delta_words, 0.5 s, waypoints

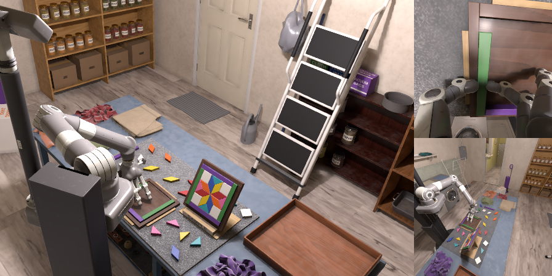R -300 1397 1517, 4 100 -4, 70 -6 -72, 14, tips 0 -21 158, 30 112 167, 0 16 160, -30 112 166. Base. Camera 1435, 3 57 82, 100 -6 0

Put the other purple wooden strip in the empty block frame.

R up 27 open 16t500493500i500508494m500509500r500507495 B500500500
